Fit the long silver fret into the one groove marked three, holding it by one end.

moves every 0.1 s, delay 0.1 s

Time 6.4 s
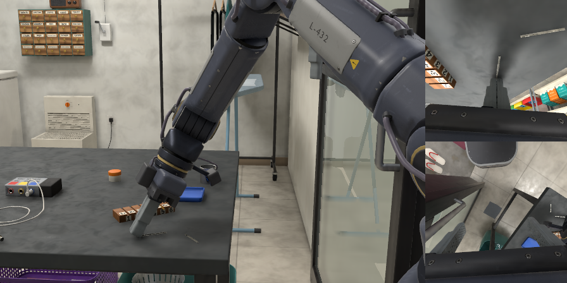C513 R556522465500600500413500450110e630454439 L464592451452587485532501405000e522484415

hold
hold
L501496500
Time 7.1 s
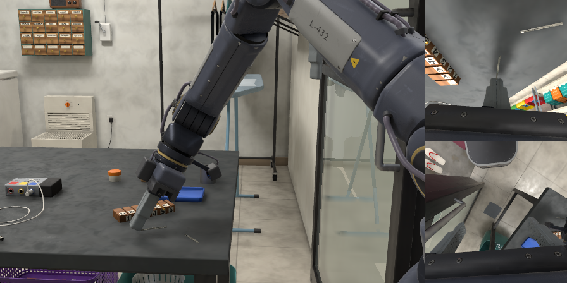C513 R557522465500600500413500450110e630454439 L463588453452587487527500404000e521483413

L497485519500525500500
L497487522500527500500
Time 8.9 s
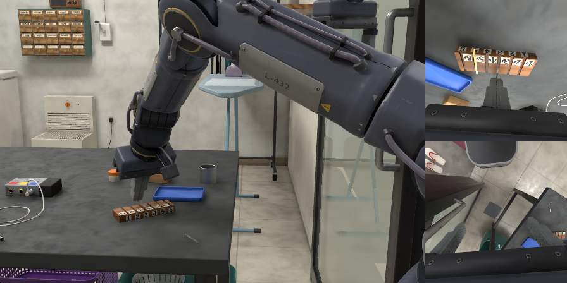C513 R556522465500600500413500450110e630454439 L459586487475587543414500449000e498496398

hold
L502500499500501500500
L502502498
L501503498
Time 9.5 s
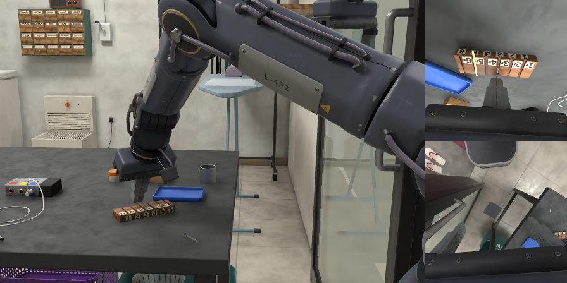C513 R556522465500600500413500450110e630454439 L459588486475587543413500450000e497496398

L501502499
hold
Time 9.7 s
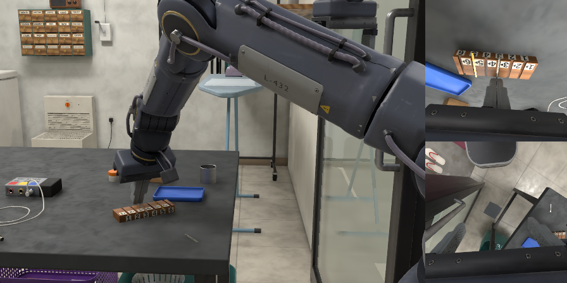C513 R556522465500600500413500450110e630454439 L459588486475587543413500450000e497496398

hold
hold
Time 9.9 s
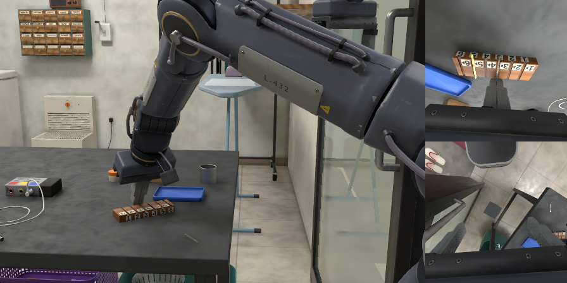C513 R556522465500600500413500450110e630454439 L459589486475587543413500450000e497497398

L501499500500500500510
hold
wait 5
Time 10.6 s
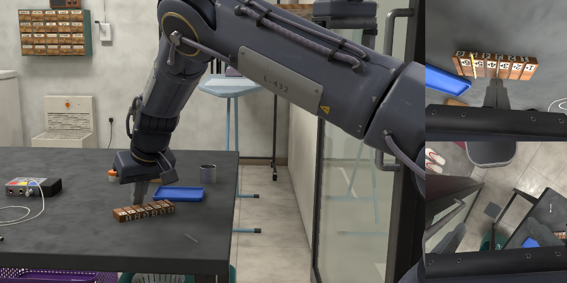C513 R556522465500600500413500450110e630454439 L459589486475587543413500450000e497497398

hold
hold
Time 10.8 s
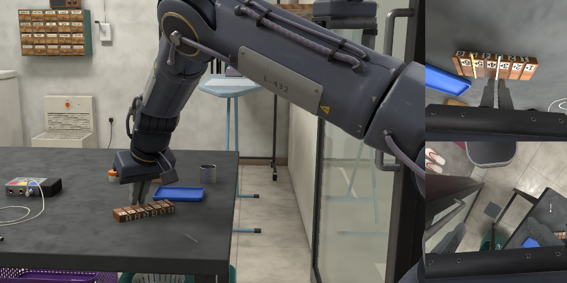C513 R556522465500600500413500450110e630454439 L459589486475587543413500450010e497497398

hold
L500495501
L499487502
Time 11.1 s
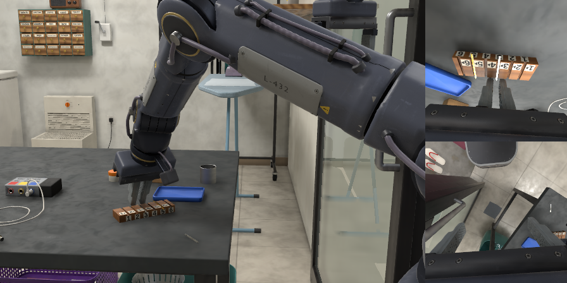C513 R556522465500600500413500450110e630454439 L459589486475587543413500450010e497497398

L499475504
L498463505e501491494
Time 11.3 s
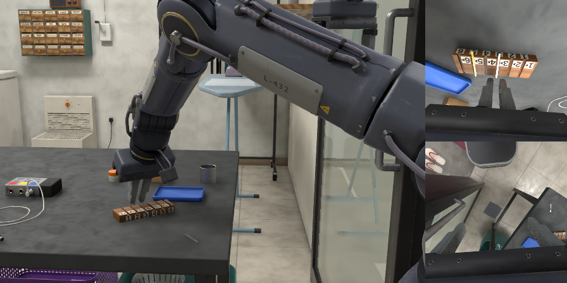C513 R556522465500600500413500450110e630454439 L458586487475587543413500450010e497495397

L498460505
L498465503
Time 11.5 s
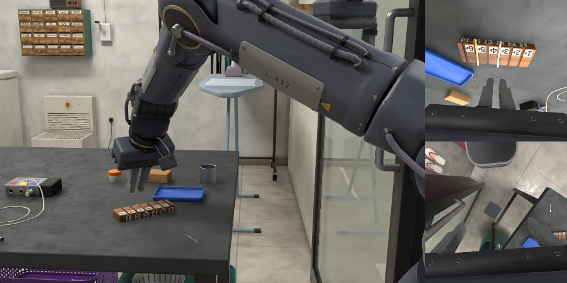C513 R556522465500600500413500450110e630454439 L458578488475587544413500450010e498493396

L501477501
L501489500
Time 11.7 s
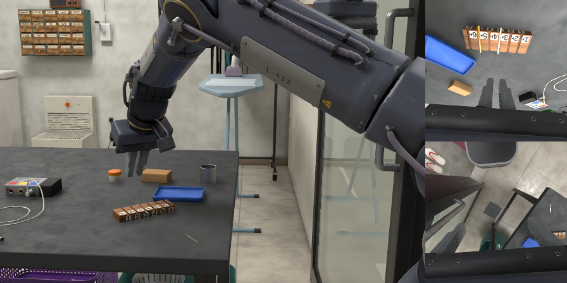C513 R556522465500600500413500450110e630454439 L457571489475587543413500450010e498491395

hold
hold
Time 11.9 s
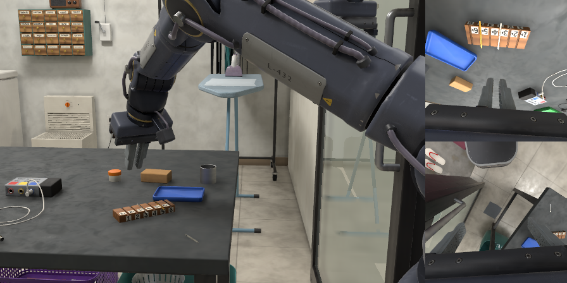C513 R556522465500600500413500450110e630454439 L457570489475587543413500450010e499491395

hold
hold
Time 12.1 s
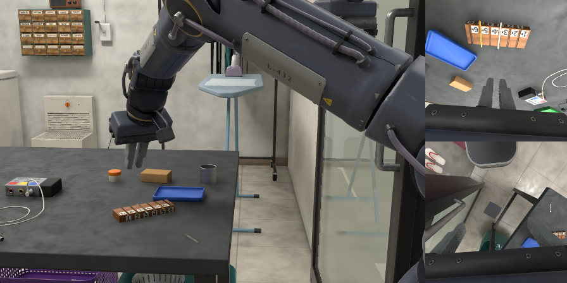C513 R556522465500600500413500450110e630454439 L457570489475587543413500450010e499491395

hold
hold
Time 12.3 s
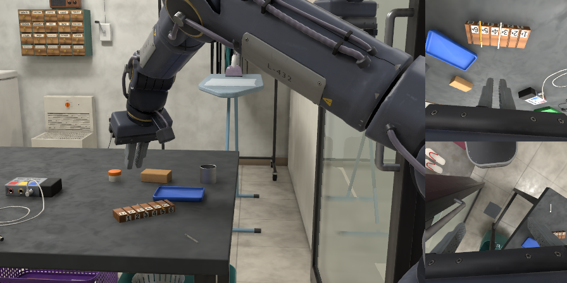C513 R556522465500600500413500450110e630454439 L457570489475587543413500450010e499491395

hold
hold
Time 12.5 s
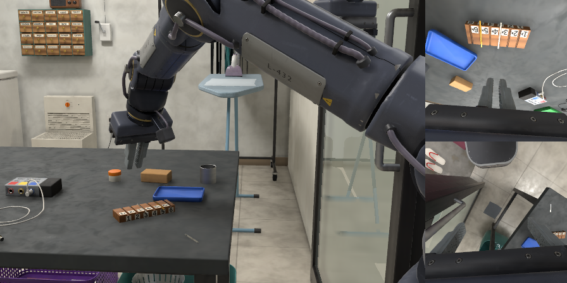C513 R556522465500600500413500450110e630454439 L457570489475587543413500450010e499491395

hold
hold
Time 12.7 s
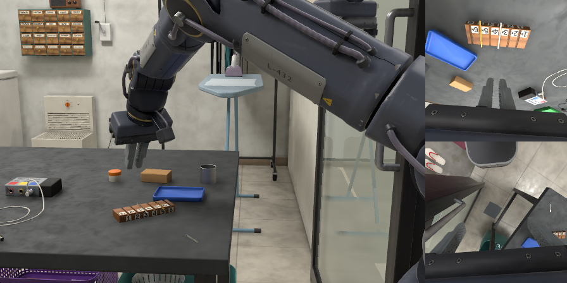C513 R556522465500600500413500450110e630454439 L457570489475587543413500450010e499491395

done
